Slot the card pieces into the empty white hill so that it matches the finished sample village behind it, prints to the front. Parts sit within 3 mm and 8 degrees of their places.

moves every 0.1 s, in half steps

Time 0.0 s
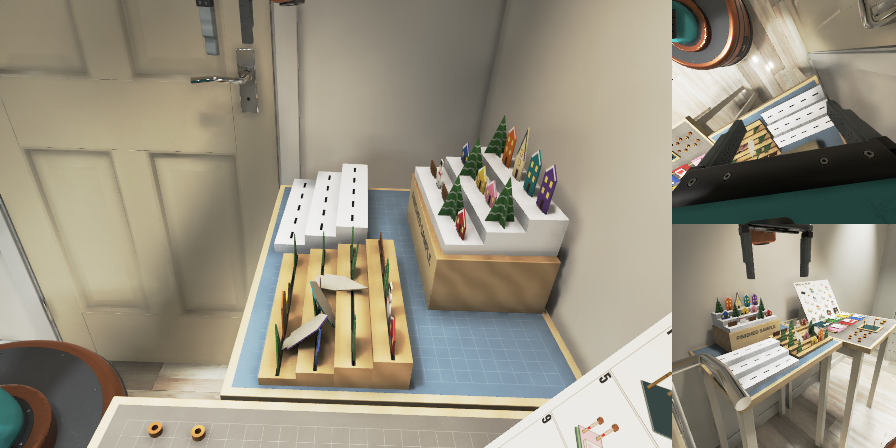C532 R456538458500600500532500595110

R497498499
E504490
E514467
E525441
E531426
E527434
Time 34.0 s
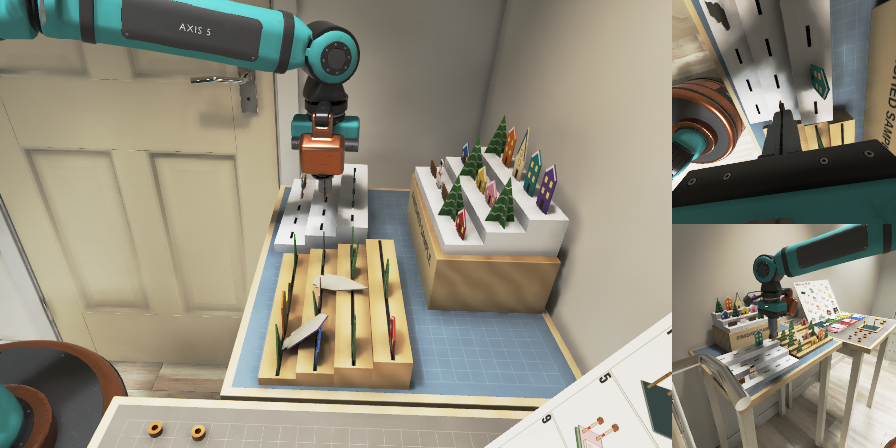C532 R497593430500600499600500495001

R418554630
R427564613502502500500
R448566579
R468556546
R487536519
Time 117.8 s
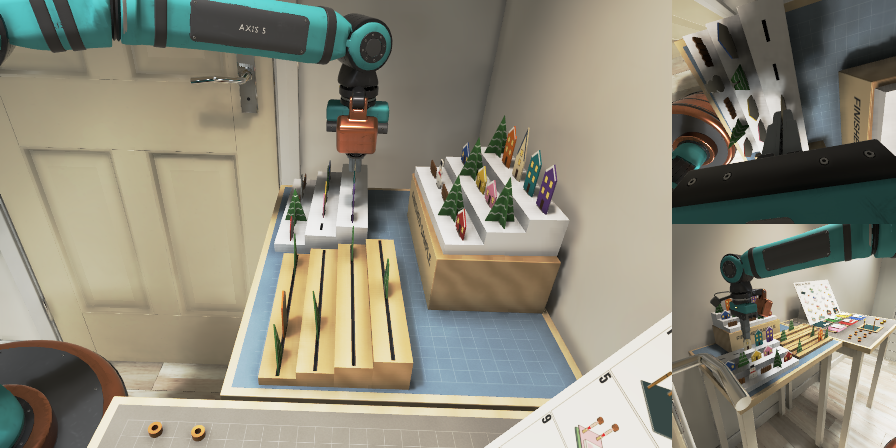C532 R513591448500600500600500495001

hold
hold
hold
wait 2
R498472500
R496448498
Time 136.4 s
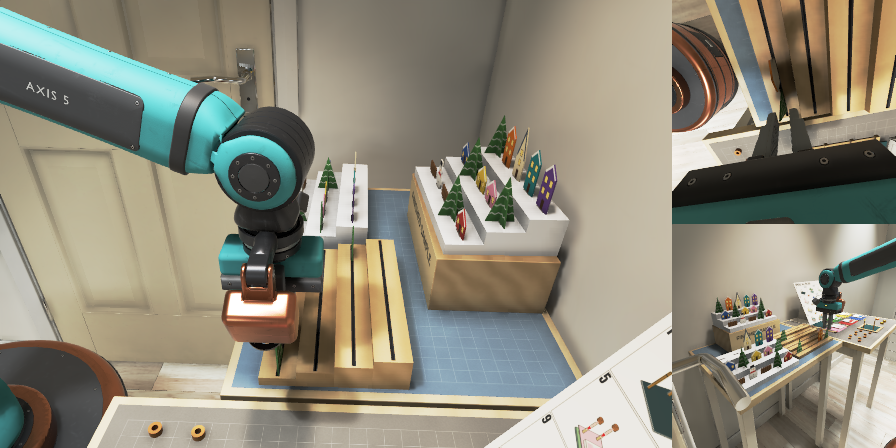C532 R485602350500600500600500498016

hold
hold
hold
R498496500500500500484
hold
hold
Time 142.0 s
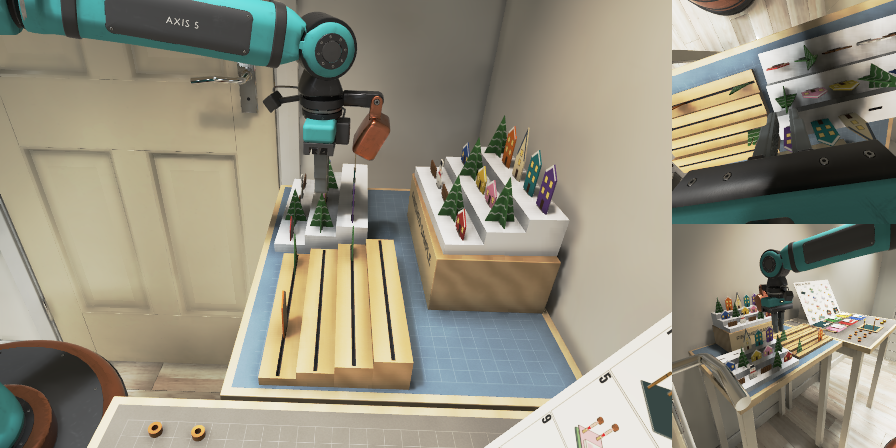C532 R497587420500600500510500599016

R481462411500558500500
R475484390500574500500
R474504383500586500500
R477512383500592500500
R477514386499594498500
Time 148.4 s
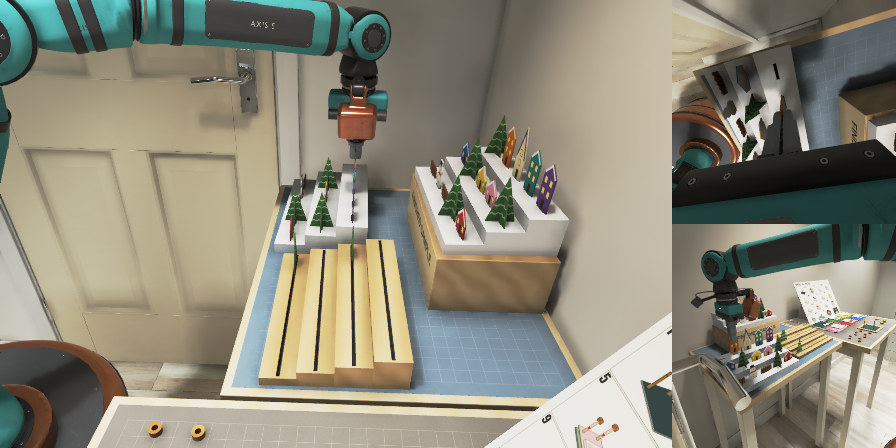C532 R513590461500600500600500494001

R498514500
hold
R498502498
hold
hold
R498500498500500500515
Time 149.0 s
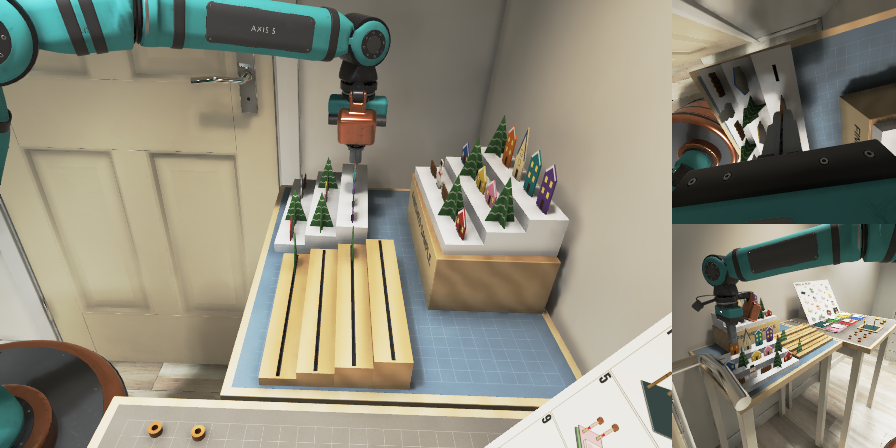C532 R513592461500600500600500494001

hold
hold
hold
hold
hold
R498476500
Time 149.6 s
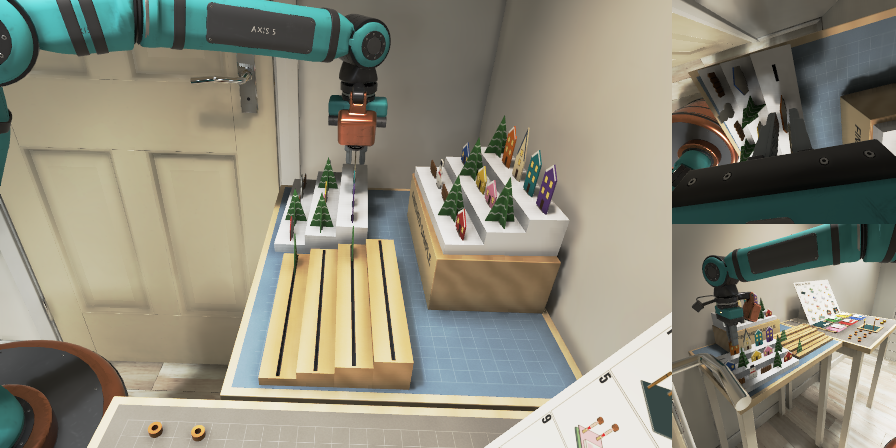C532 R513593461500600500600500494016

R498452498
R498422496
R497406488
R495420456500498500500
R493448418
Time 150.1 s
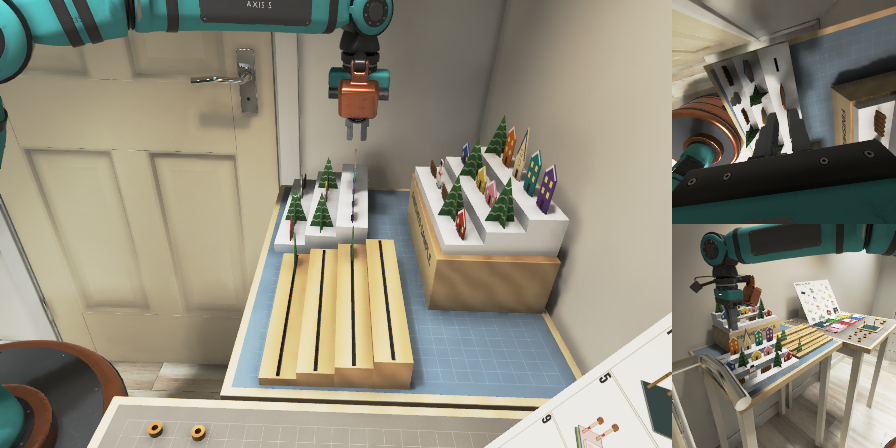C532 R513578457500600500600500495016

R493482378
R491504358500498500500
R490516348
R490522344500496500500
R489526344
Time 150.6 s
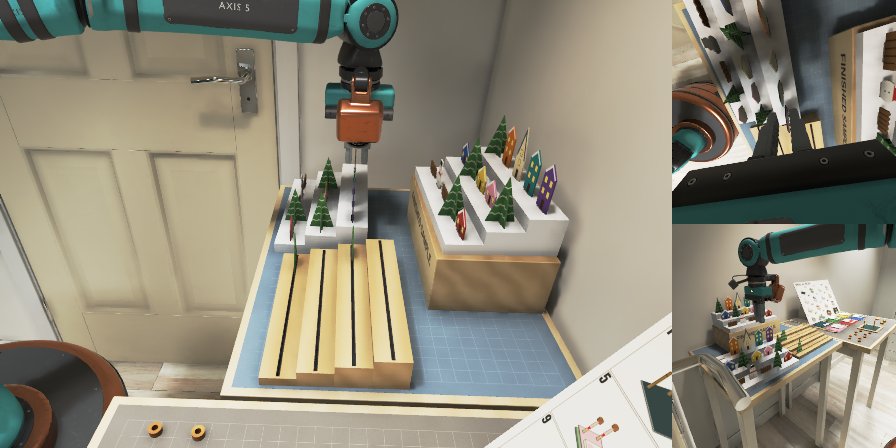C532 R512580428500600501600500496016

R490530346498496500500
R490542362
R493552382
R494556418
R497548452
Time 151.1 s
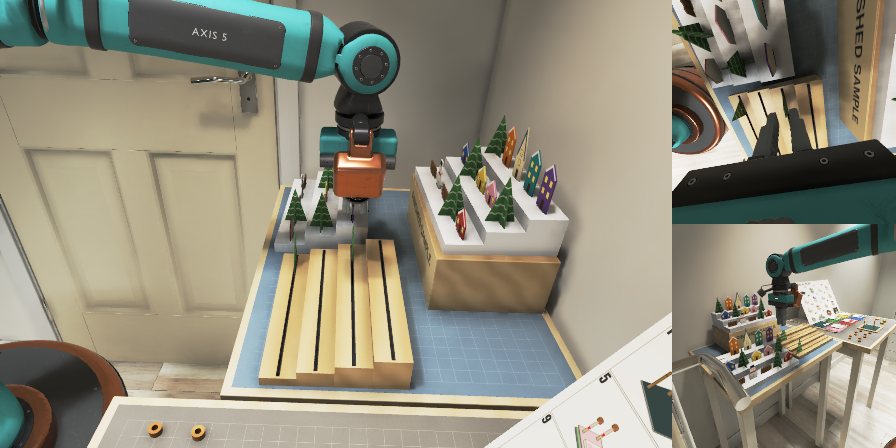C532 R511590403500600500600500498016

R498528480
hold
R498500498
hold
hold
R498518498
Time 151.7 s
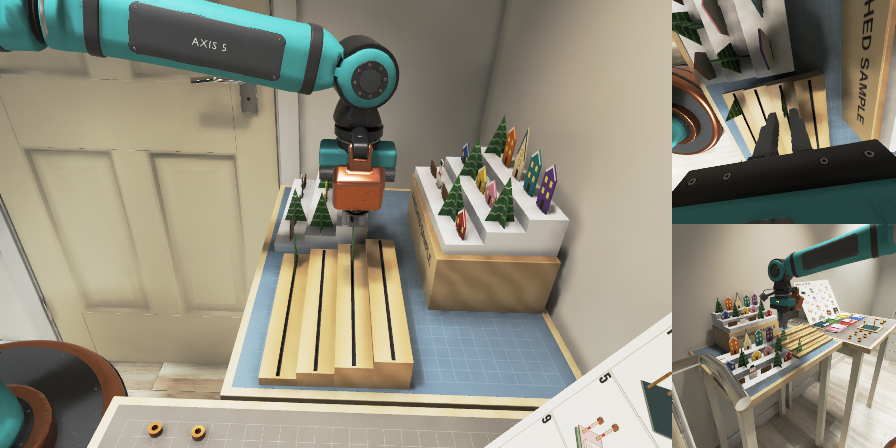C532 R511593401500600500600500498016

R498538498
R498550498
R498544498
R496526498
hold
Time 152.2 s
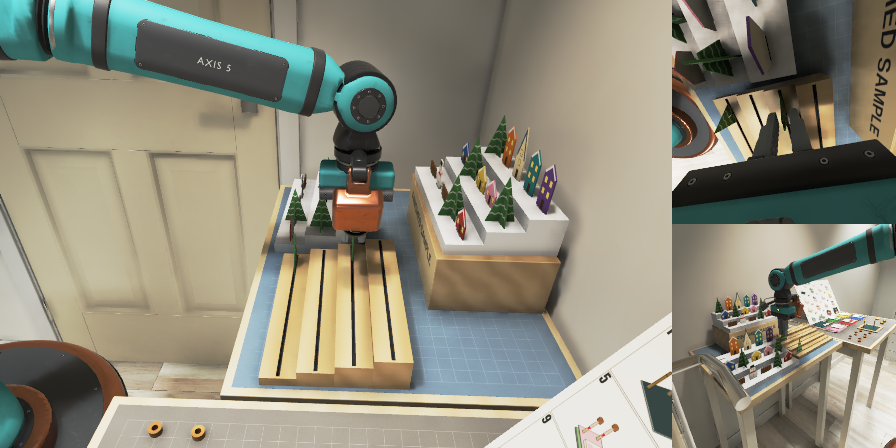C532 R511601401500600500600500498016

hold
hold
R498498500500500500484
hold
hold
hold
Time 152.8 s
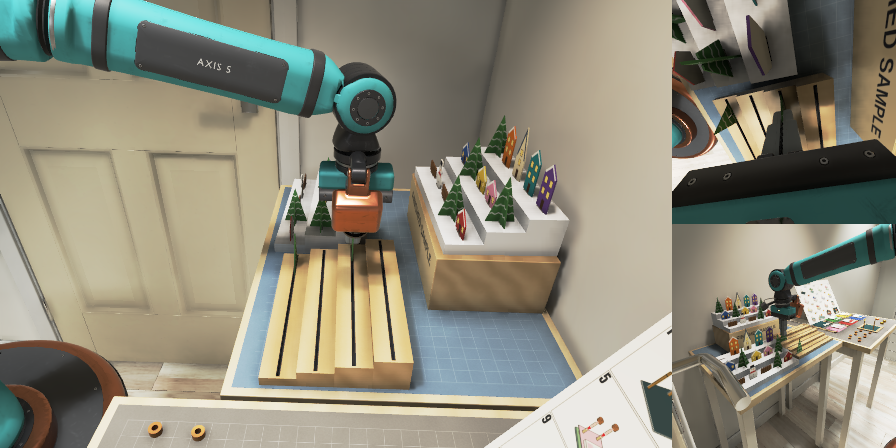C532 R511602401500600500600500498002

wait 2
R498480498
R498458498
R498418498
R498386502
R498364510
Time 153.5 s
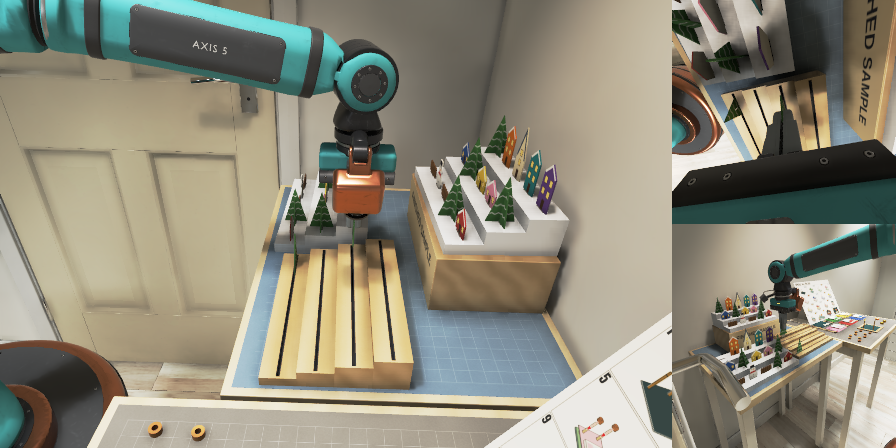C532 R511591401500600500600500498001

R499362528
R502386568
R503418612
R504454646500502500500
R504476662
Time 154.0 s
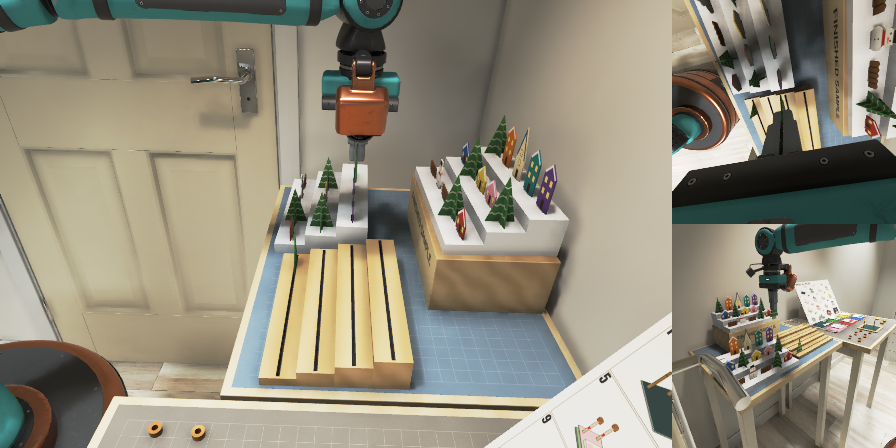C532 R511570417500600499600500497001

R504490666502502500500
R505496668502502500500
R506502668
R506504666502502500500
R505506662502502500500
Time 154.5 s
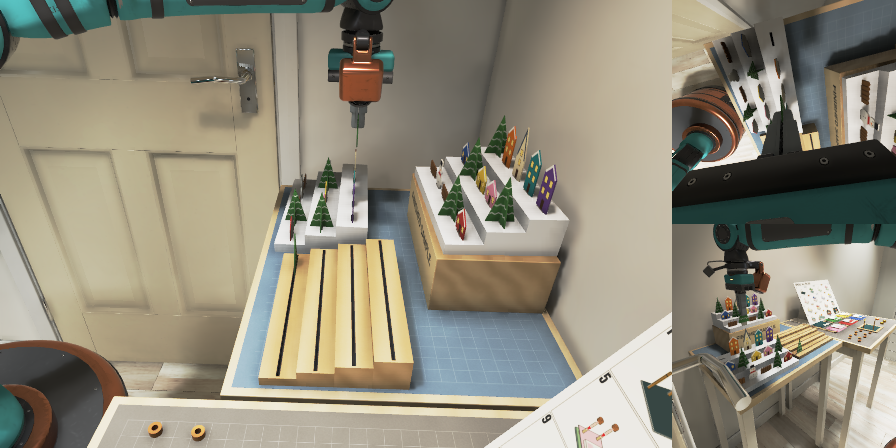C532 R513569451500600499600500496001

R505514648
R501536612502502500500
R500562570
R498588530
R499598510
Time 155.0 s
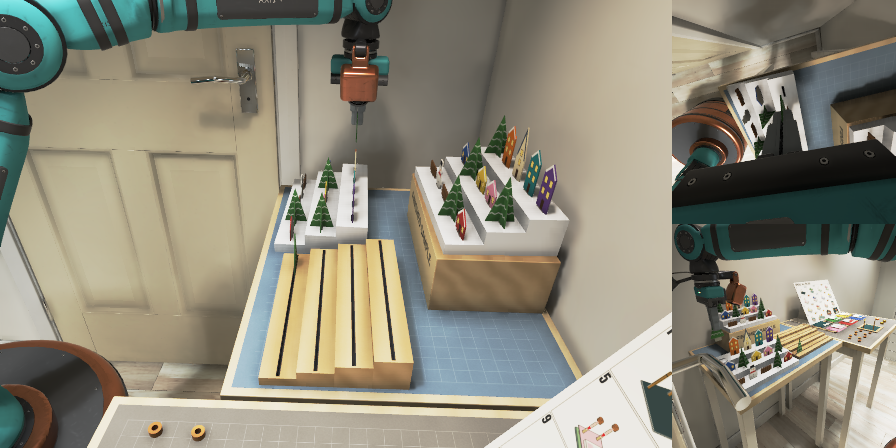C532 R514576473500600500600500494001

R498584500
R498558498
R498528498
hold
hold
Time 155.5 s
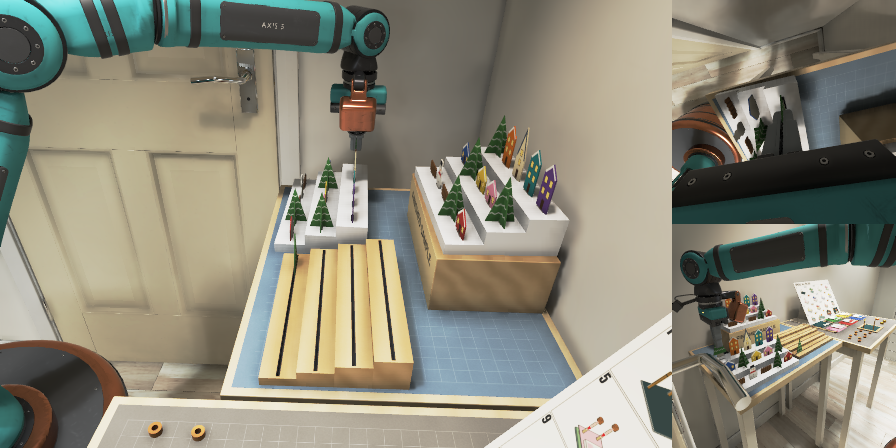C532 R514591474500600500600500494001

hold
hold
R496506498
R496516498
R498522498
R498522498
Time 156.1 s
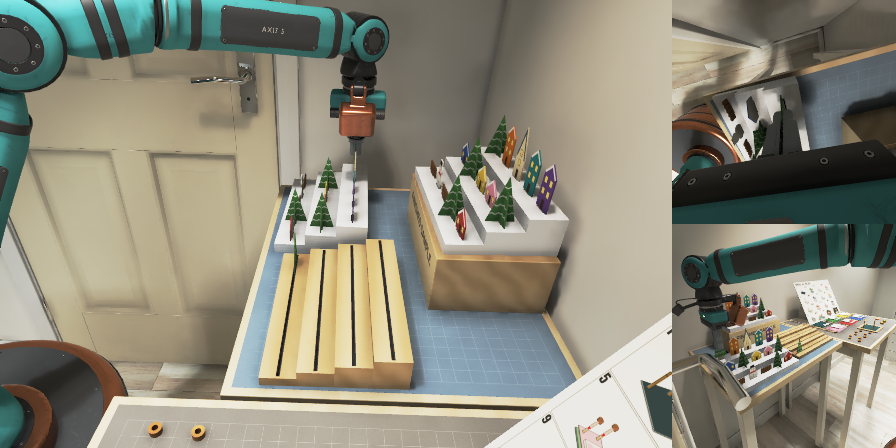C532 R514594473500600500600500494001

R498518498
R498514498
R498508500
hold
hold
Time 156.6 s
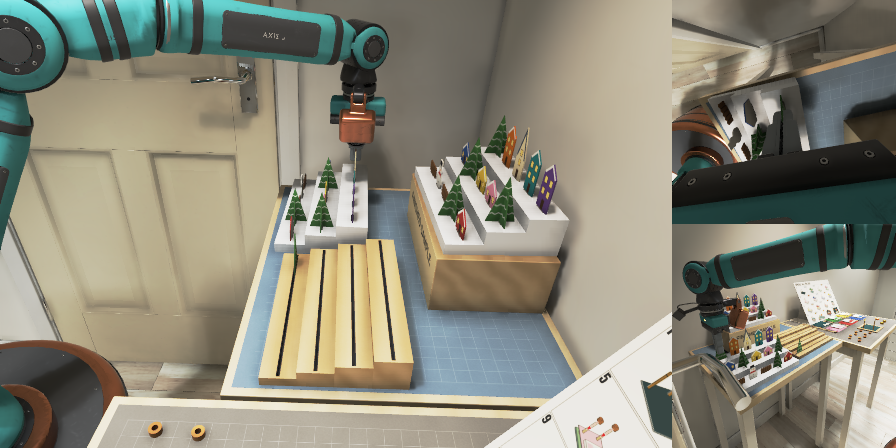C532 R514596473500600500600500494001

R498498500500500500515
hold
hold
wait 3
R498474498
R498450498
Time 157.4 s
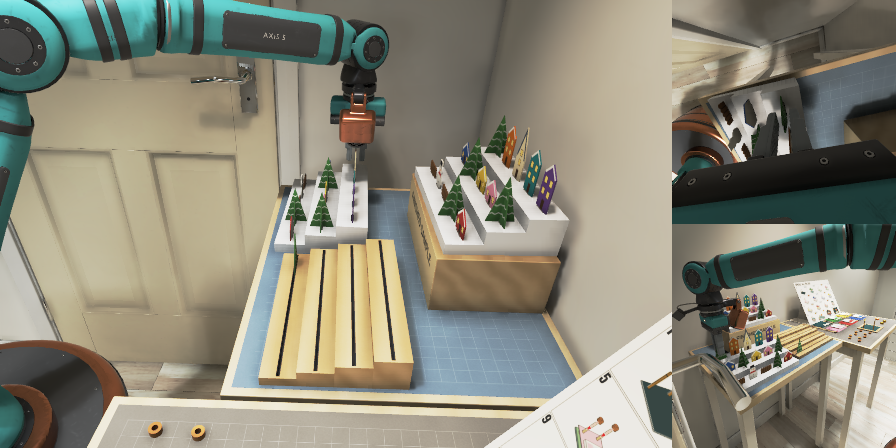C532 R514596474500600500600500494016

R496418494
R491406482
R477422449
R463450410500498500500
R449482375
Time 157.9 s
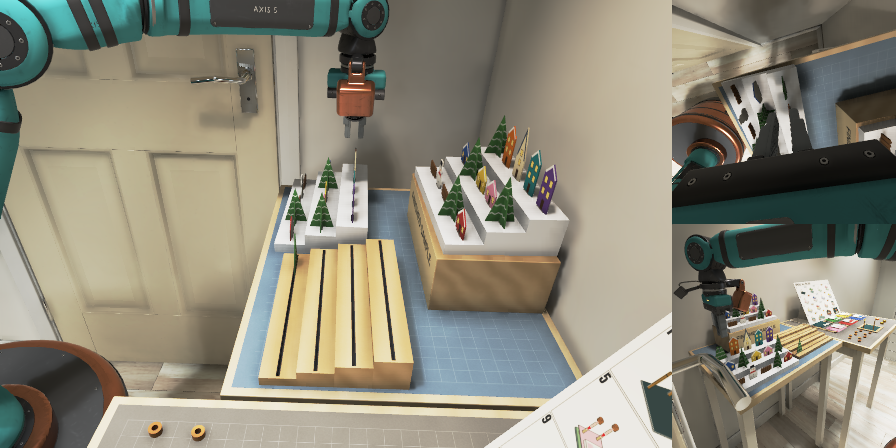C532 R512581467500600500600500494016

R442502355
R440514347500498500500
R439518347
R439518347498496500500
R438518346
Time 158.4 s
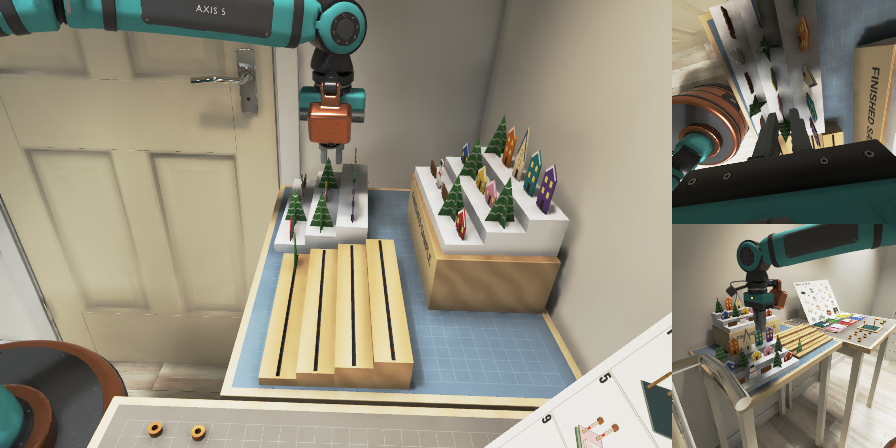C532 R500584436500600501600500496016

R438518344498496500500
R439518348
R446526363
R453536387
R470548427
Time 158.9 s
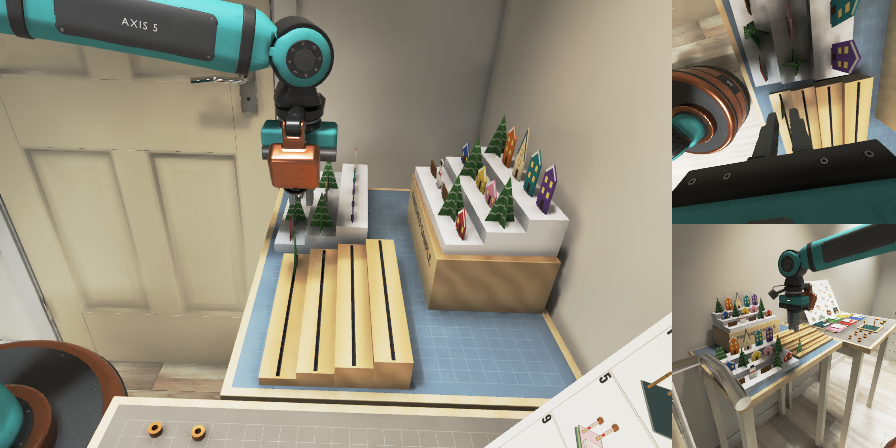C532 R488589407500600501600500498016

R483550462
R494538488
R498518496
hold
hold
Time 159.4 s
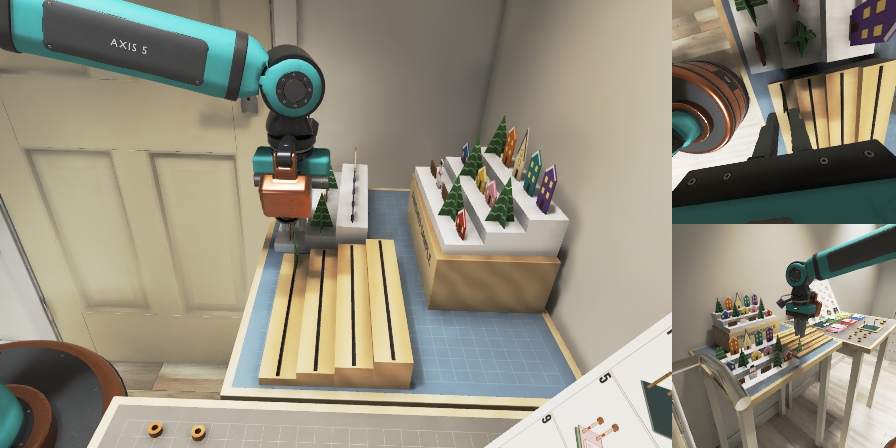C532 R486596402500600500600500498016

hold
R498514500
R498530500
R498540500
R498536498
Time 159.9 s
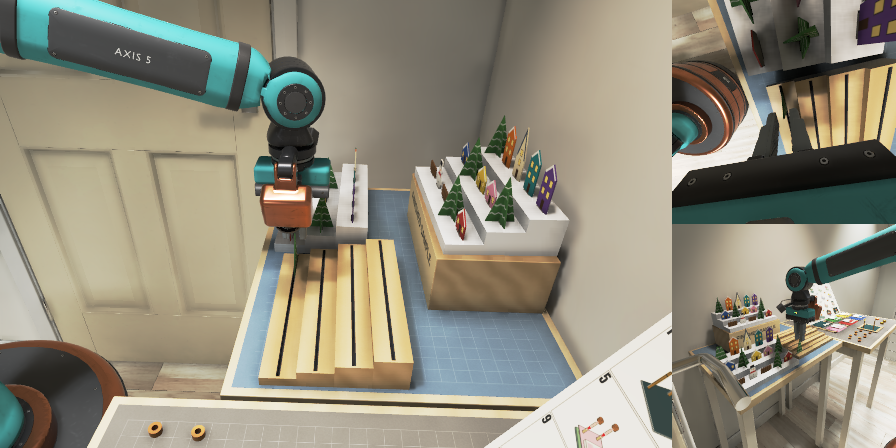C532 R487601402500600500600500498016

R498522498
hold
hold
hold
R498498500500500498484
hold
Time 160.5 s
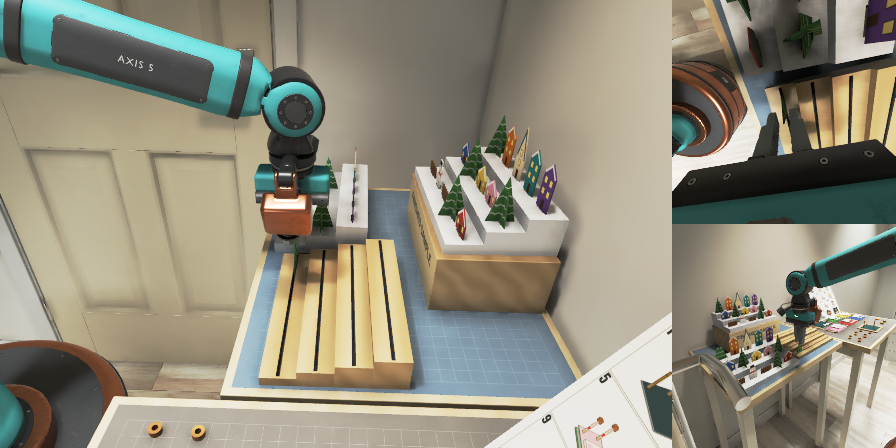C532 R487604402500600500600500498006

hold
hold
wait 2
R498476498
R498448498
R498404500500496500500
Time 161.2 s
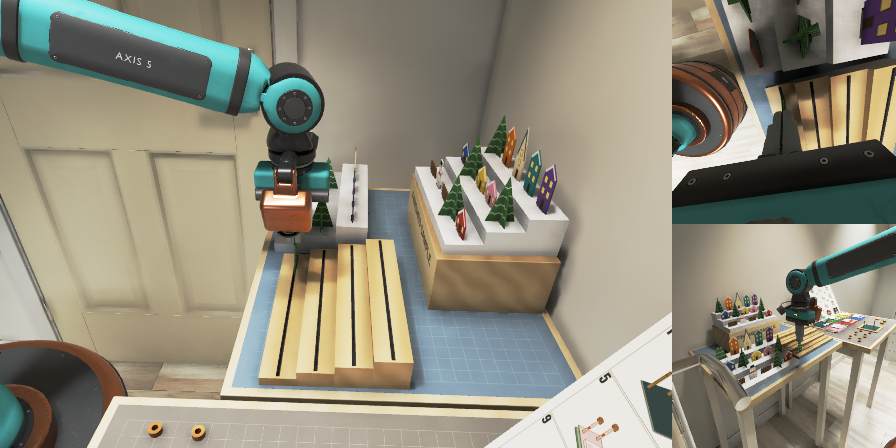C532 R487601402500600500600500498001

R500374508500490500500
R513368536500474500500
R524382568500456500500
R535410599500440500500
R541434615500430502500
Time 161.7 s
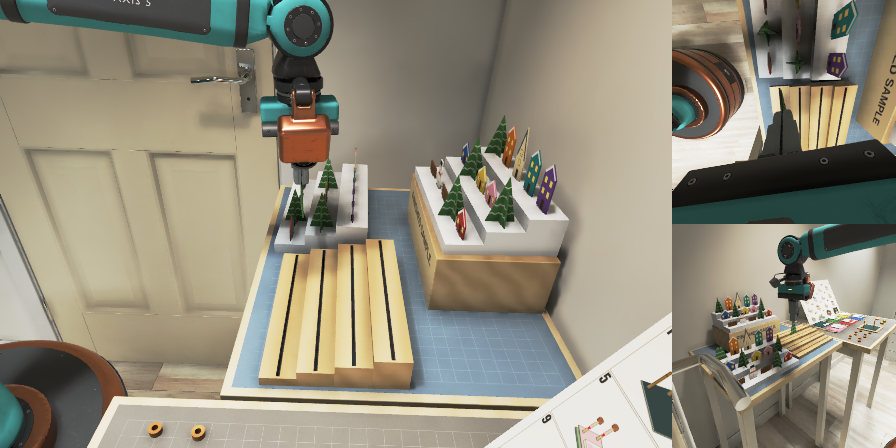C532 R490577411501600499598500519001

R544452620502422500500
R545464622502420501500
R544470621502416501500
R543472622500416500500
R542472621500416500500
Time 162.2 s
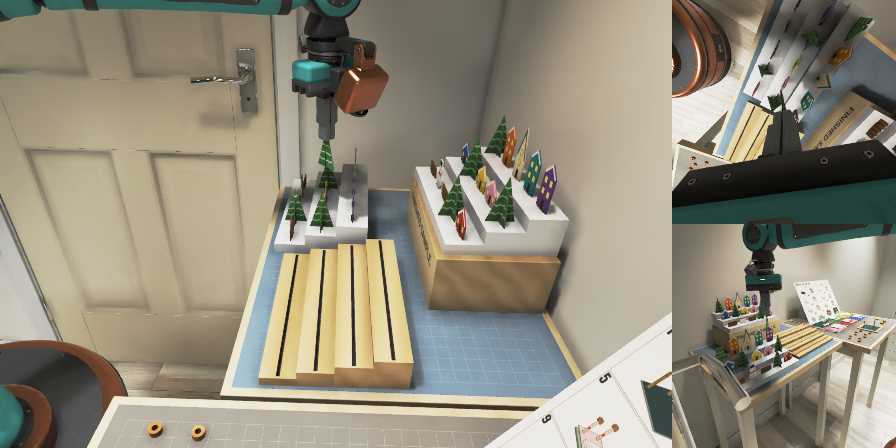C532 R500569436500600499572501569001

R543472622501418499500
R544470624503422500500
R546472625503426501500
R544476625502434499500
R541488615502444499500
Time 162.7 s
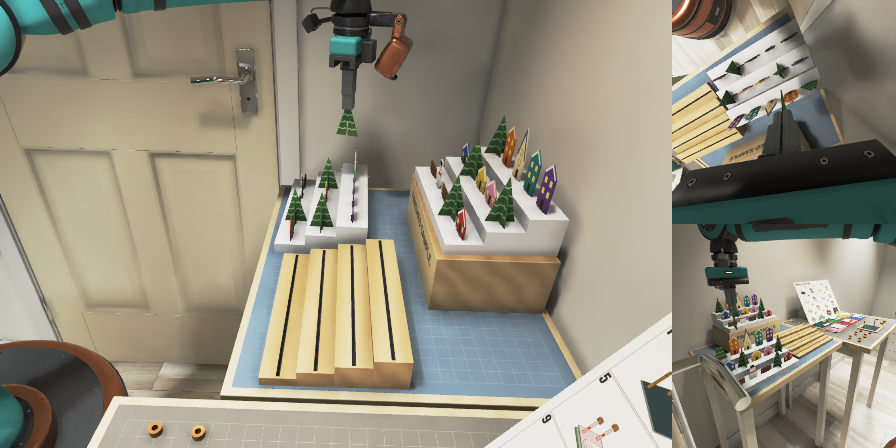C532 R510564462500600500524501597001

R529518585502460500500
R518550550500478500500
R506564520502490500500
R500558506
R498536500
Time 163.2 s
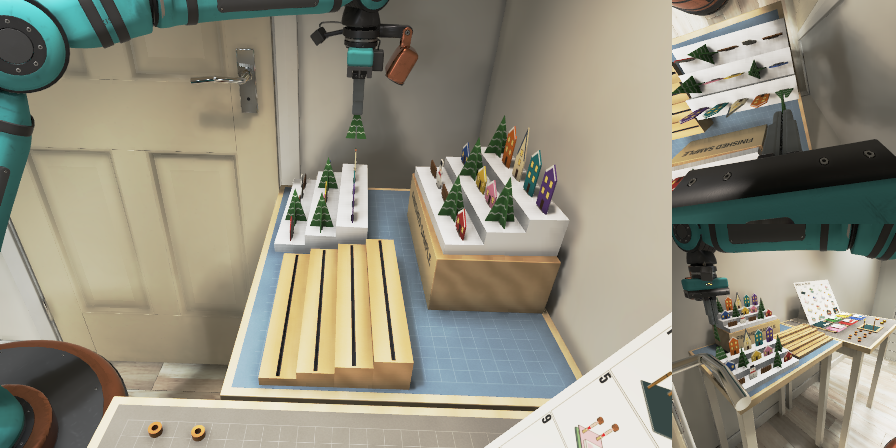C532 R514572473500600500505500600001

hold
hold
hold
hold
R498506498
R498516498
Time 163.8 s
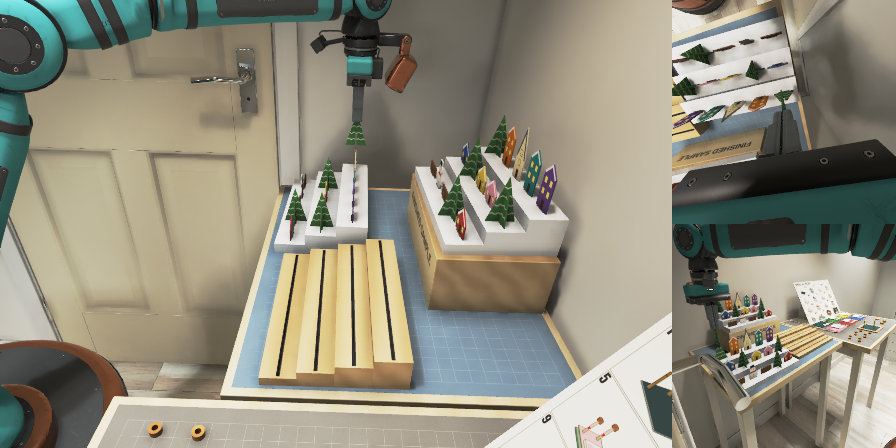C532 R514575474500600500505500600001

R498532498
R498540500
R498550498
R498552498
R498550498
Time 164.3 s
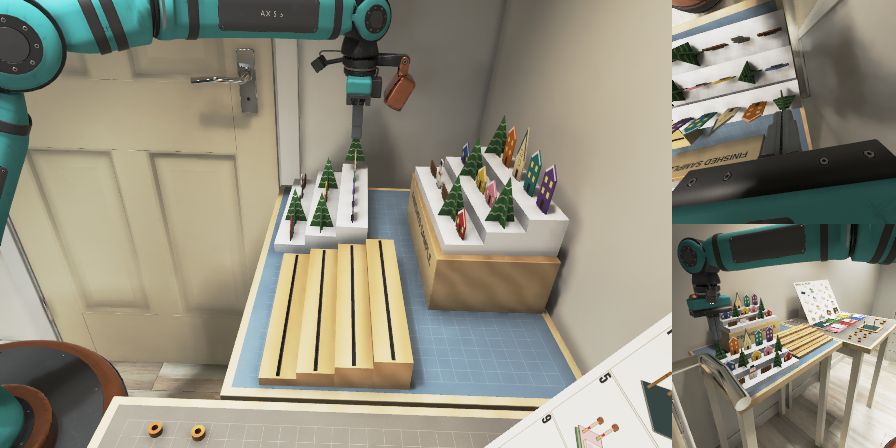C532 R514585473500600500506500600001

R498540500
R498524500
hold
hold
hold
R498498498500500500515
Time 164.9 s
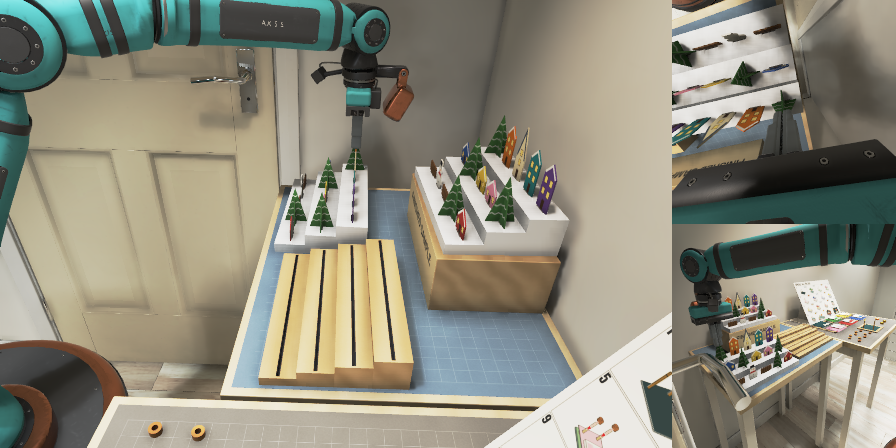C532 R514589474500600500506500600001

hold
hold
hold
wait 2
R498472498
R496442498
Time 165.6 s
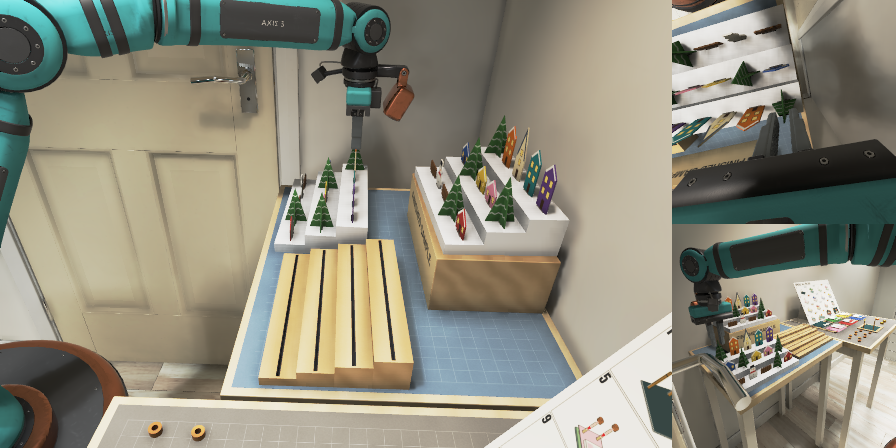C532 R514588473500600500505500600016

R493400490
R487374479
R473388443
R457420412
R450460397
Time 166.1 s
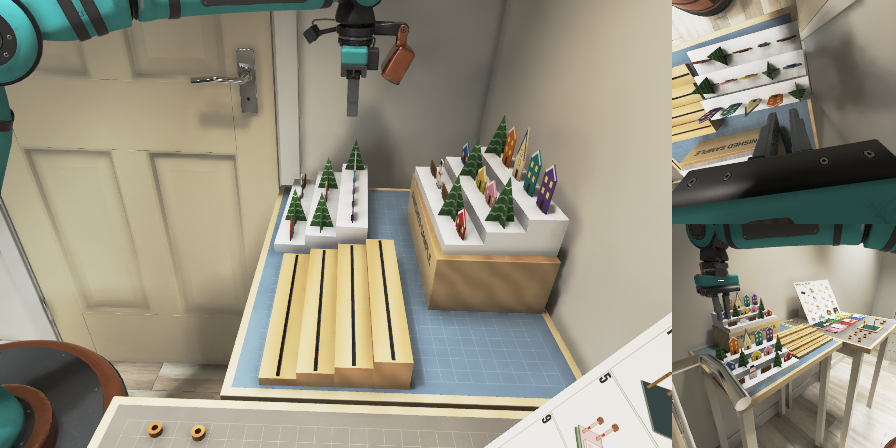C532 R510568464500600501506499600016

R455482408
R471494440498500500500
hold
hold
hold
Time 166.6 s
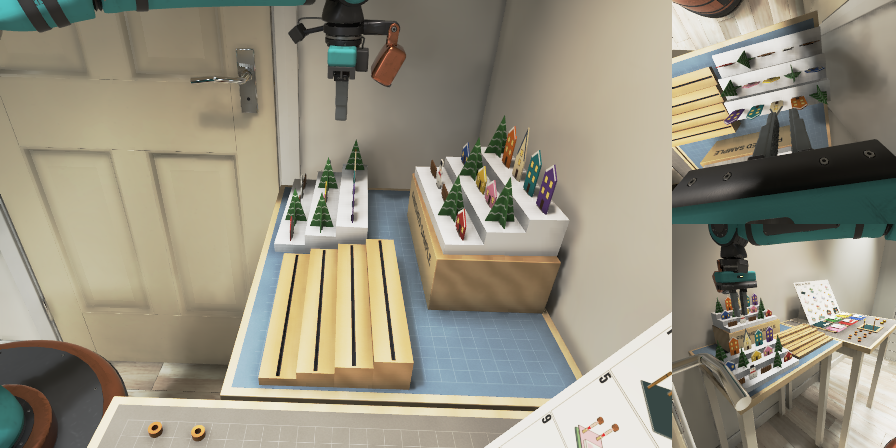C532 R505567454500600500505500600016

hold
hold
hold
hold
hold
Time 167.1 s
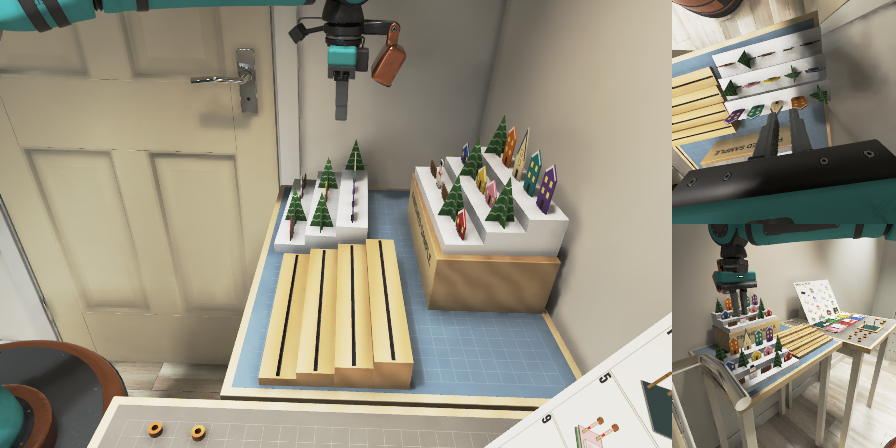C532 R505567454500600500506500600016

hold
hold
hold
hold
hold
